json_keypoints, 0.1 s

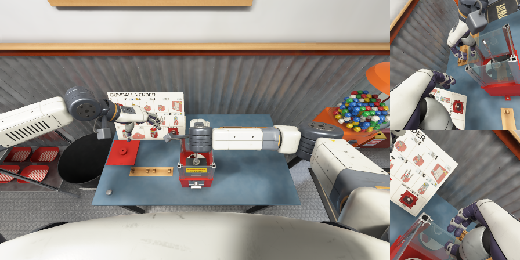R 479 -4 281, 9 -1 -100, 100 1 9, 15, tips 15 32 124, 23 62 126, 6 62 126, -10 40 66, -21 39 60. L 445 192 369, -1 0 -100, -50 87 0, 96, tips 15 12 123, 24 -106 124, 6 -105 126, -10 -40 66, -21 -39 59. Base. Head 0 56. Camera 121 0 864, 56 0 -83, 0 -100 0
{"right": {"points": [468.9, -2.4, 400.5, 461.8, -4.2, 279.4, 496.9, -3.7, 282.5], "thumb": [14.8, 31.9, 124.4], "index": [23.5, 62.1, 125.6], "middle": [5.9, 62.2, 125.7], "ring": [-9.8, 40.4, 66.2], "little": [-20.9, 39.1, 59.7]}, "left": {"points": [445.9, 192.0, 488.5, 416.3, 242.1, 368.6, 474.2, 141.6, 368.4], "thumb": [14.7, 11.6, 123.2], "index": [23.8, -105.5, 124.3], "middle": [6.0, -105.0, 125.6], "ring": [-9.6, -40.1, 65.6], "little": [-21.3, -39.3, 59.2]}, "base": [0.0, 0.0, 0.000], "head": [-0.002, 0.977]}

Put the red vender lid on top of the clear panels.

{"right": {"points": [468.4, -2.4, 403.4, 461.5, -4.2, 282.4, 496.2, -3.7, 285.4], "thumb": [14.8, 31.8, 124.4], "index": [23.5, 62.2, 125.6], "middle": [6.3, 61.7, 125.2], "ring": [-9.8, 40.4, 65.9], "little": [-20.6, 39.1, 60.0]}, "left": {"points": [446.9, 195.5, 484.0, 418.6, 242.3, 364.1, 473.8, 148.4, 363.9], "thumb": [14.7, 4.1, 124.2], "index": [23.7, -94.5, 125.3], "middle": [6.4, -95.7, 125.1], "ring": [-9.6, -40.1, 65.2], "little": [-20.7, -39.5, 59.4]}, "base": [0.0, -0.2, 0.000], "head": [-0.003, 0.977]}
